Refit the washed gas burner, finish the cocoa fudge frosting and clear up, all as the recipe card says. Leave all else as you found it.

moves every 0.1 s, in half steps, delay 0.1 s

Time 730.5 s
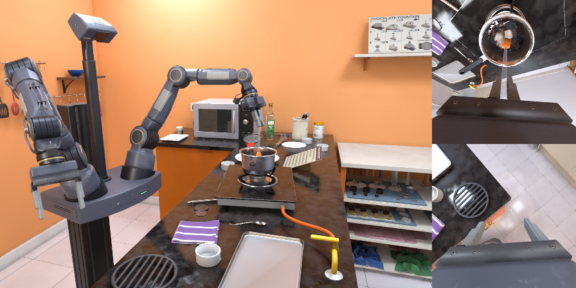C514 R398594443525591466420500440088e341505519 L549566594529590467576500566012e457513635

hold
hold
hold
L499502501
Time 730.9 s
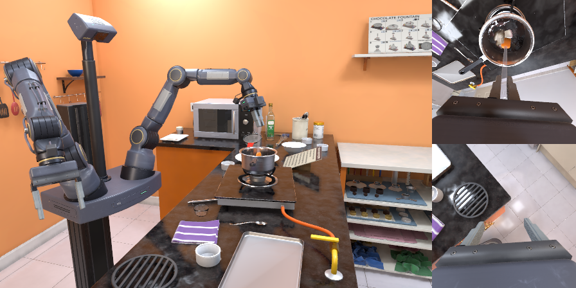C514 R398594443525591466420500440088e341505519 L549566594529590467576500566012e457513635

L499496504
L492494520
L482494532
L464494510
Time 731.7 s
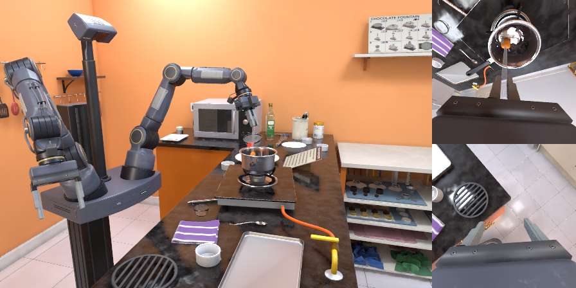C514 R397594443525591466420500440088e341505519 L543565590528590467576500565012e452510637

L571500467
L572498504
L560498535
L530498565
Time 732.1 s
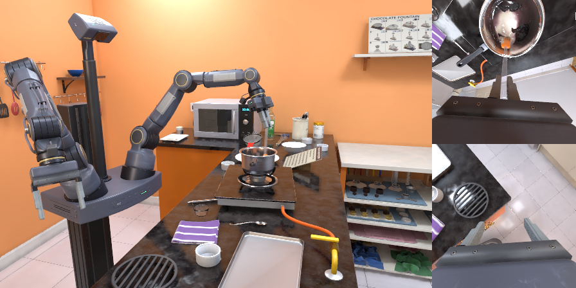C514 R398594443525591466420500440088e341505519 L557566585528590467576501565012e465518628

L497498581
L466496582
L444496568
L429498546
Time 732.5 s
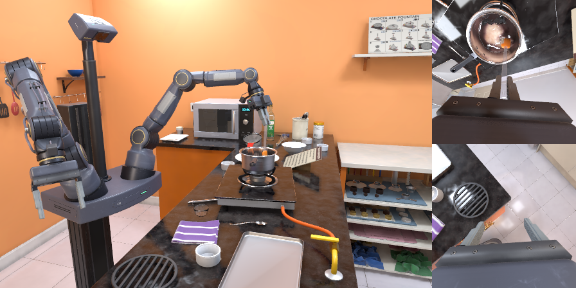C514 R398594443525591466420500440088e341505519 L555566601529590466576501566012e463517634

L420498522
L427498485
L447498452501500501500
L479500427
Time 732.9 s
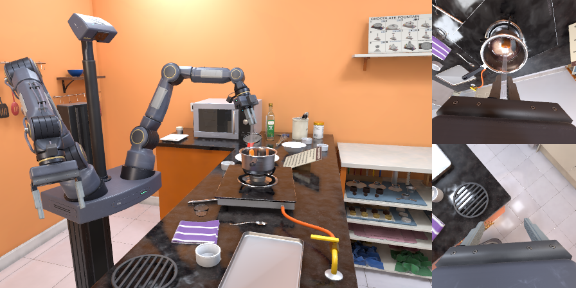C514 R398594443525591466420500440088e341505519 L541565603529590467575500566012e449509641

L510498420
L539498427
L560498443e565532459
L573500464
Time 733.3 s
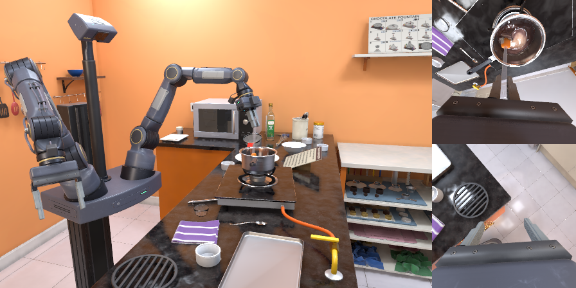C514 R398594443525591466420500440088e341505519 L545565587528590467576500565012e453511635

L576500493
L557498530
L530496562
L485496570
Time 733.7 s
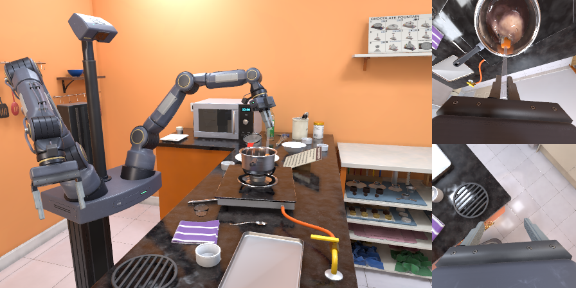C514 R398594443525591466420500440088e341505519 L559566588528590467576501566012e467520628

L452498553
L442496507
L454498464
L491500438
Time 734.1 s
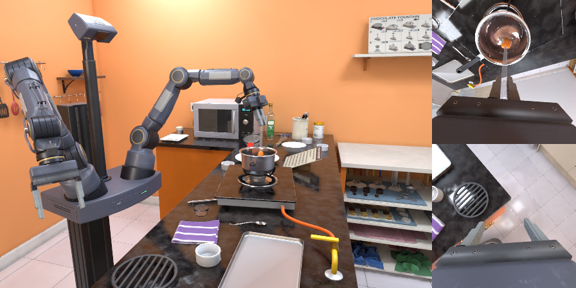C514 R397594443525591466420500440088e341505519 L550565594529590467575500566012e459514636

L533500443
L554500482
L552498526
L526496564
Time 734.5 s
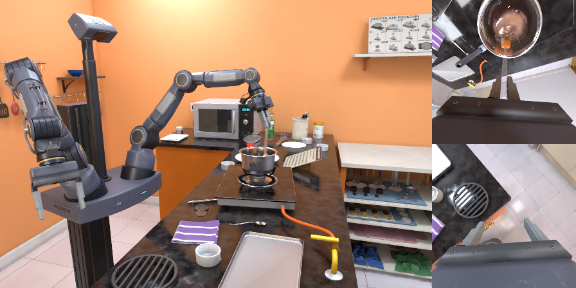C514 R398594443525591466420500440088e341505519 L557566587528590467576500566012e465518629

L491498578
L461496578
L441498562
L426498540
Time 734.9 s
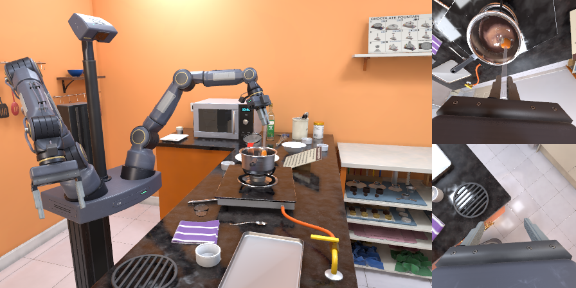C514 R398594443525591466420500440088e341505519 L555565602529590467576500566012e463517636

L419498518
L430498479
L453498444
L491498424
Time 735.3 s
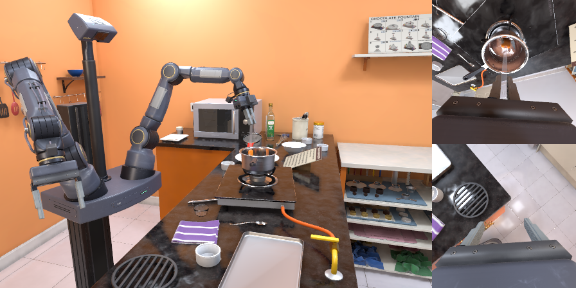C514 R397594443525591466420500440088e341505519 L540565602529590467575500566012e448509642

L519498420
L545500430
L561498447
L572498474e572544463
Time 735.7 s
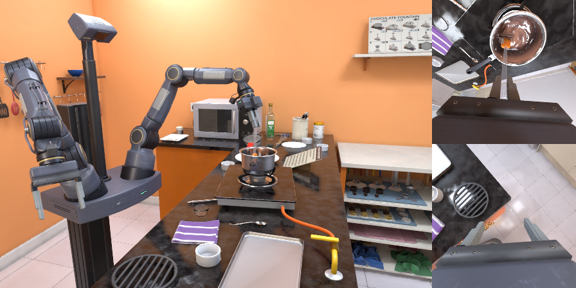C514 R398594443525591466420500440088e341505519 L546566586528590467576500566012e455512635

L576498499
L557500538
L527498568
L491496584
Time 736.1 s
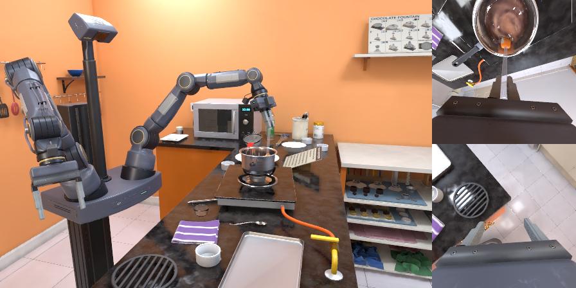C514 R398594443525591466420500440088e341505519 L559566589528590467576501565012e468520629

L466496580
L442498561
L430498539
L440498494
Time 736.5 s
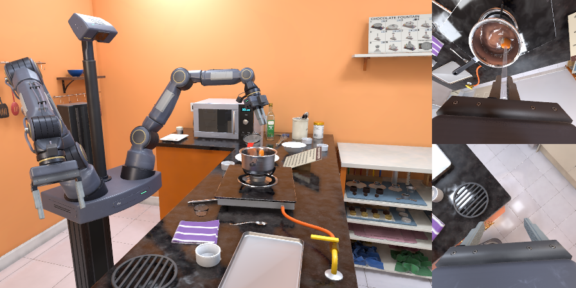C514 R398594443525591466420500440088e341505519 L552566603529590467575500566012e460515638

L462498455
L509500443
L545500457
L553500505
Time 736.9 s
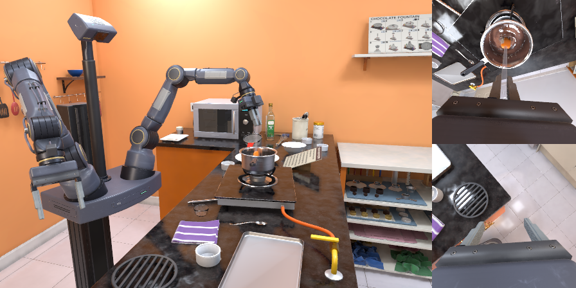C514 R398594443525591466420500440088e341505519 L548565595528590467576500565012e455512638

L532498548
L489494566
L446496551
L423496519
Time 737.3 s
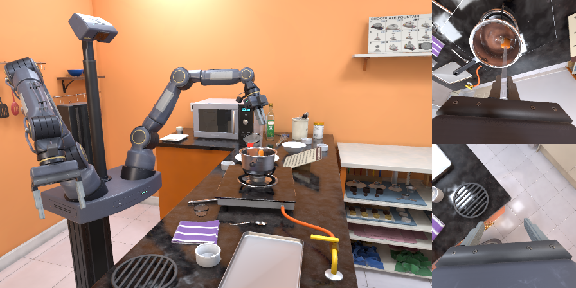C514 R398594443525591466420499440088e341505519 L551565604528590467575500566012e459515638

L425498494
L451500488
L483500495
hold
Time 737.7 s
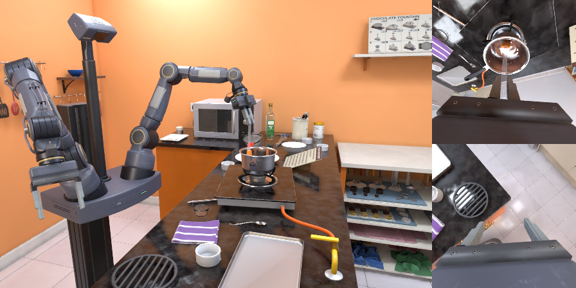C514 R398594443525591466420500440088e341505519 L539565603529590467575500566012e447509643

hold
hold
hold
L497498500
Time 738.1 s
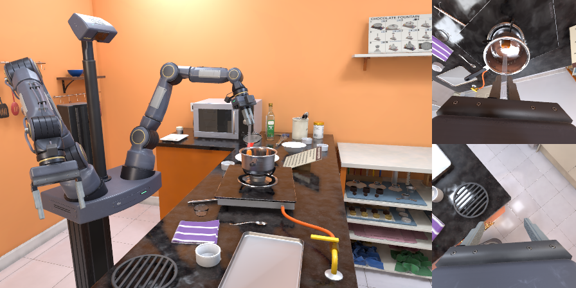C514 R398594443525591466420500440088e341505519 L539566603528590467576500566012e447509643

hold
L497496500
hold
hold
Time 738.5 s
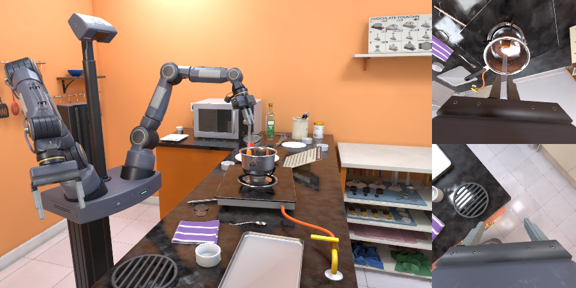C514 R398594443525591466420500440088e341505519 L539565603528590467576500566012e447509643

hold
L498500463
L502500429
L519500417
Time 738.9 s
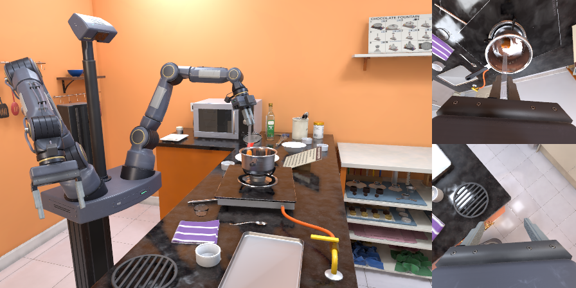C514 R398594443525591466420500440088e341505519 L539566598528590467576500565012e448509642

L540498429499500499500
L560498446e563532460
L572498468e569542463
L574498502
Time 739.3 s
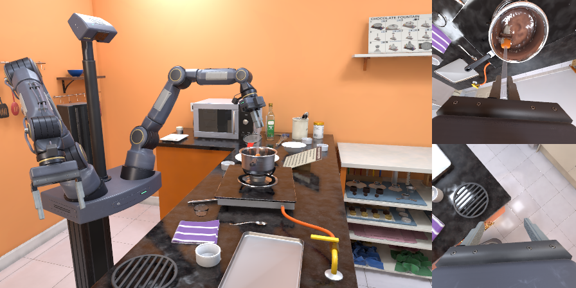C514 R398594443525591466420500440088e341505519 L549565584528590467576500565012e458513634

L562498532
L531496564
L498496579
L467496581
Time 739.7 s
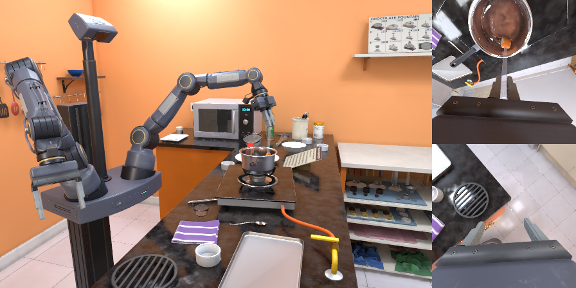C514 R398594443525591466420500440088e341505519 L560566592528590467576501565012e468521632

L445498566501500499500
L429498546
L422498524
L429500489
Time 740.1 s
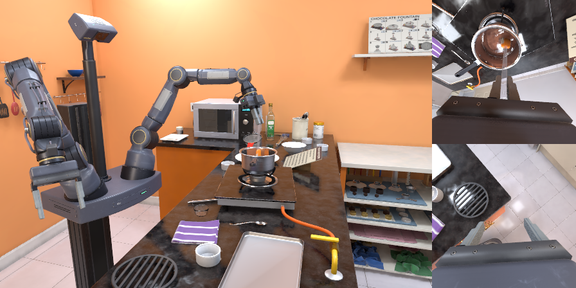C514 R398594443525591466420500440088e341505519 L548565605530589467576499566012e456513641

L445500456
L480498430
L515498427
L546500455
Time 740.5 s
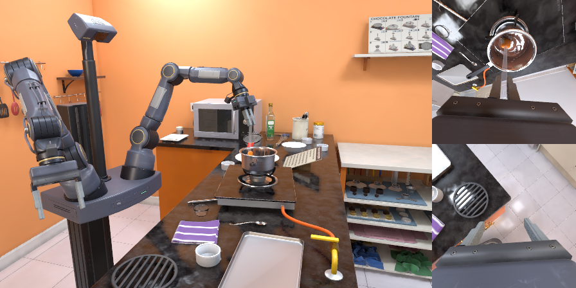C514 R398594443525591466420500440088e341505519 L540565595529590467576499565012e449510642

L559498494
L536498538
L497496562
L457496547
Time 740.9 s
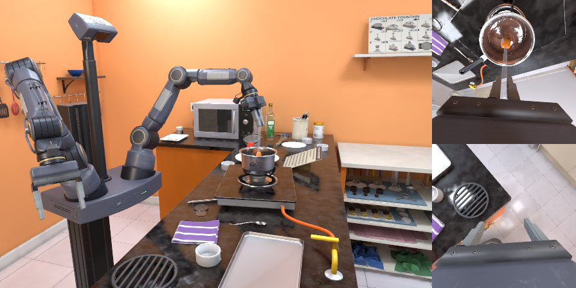C514 R398594443525591466420499440088e341505519 L549566595529590467576500566012e457514638

L437496513
L459498465
L494500435
L530502425
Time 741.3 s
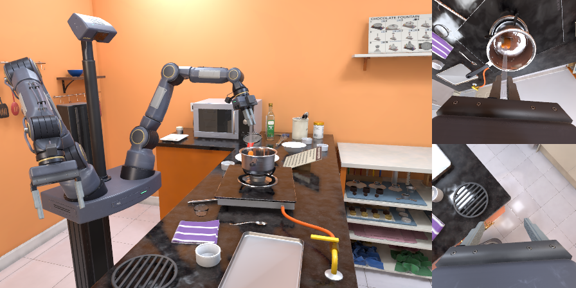C514 R397594443525591466420500440088e341505519 L540565595529590467576499565012e449510642

L554498438e566532460
L572498463
L577498489
L562498527
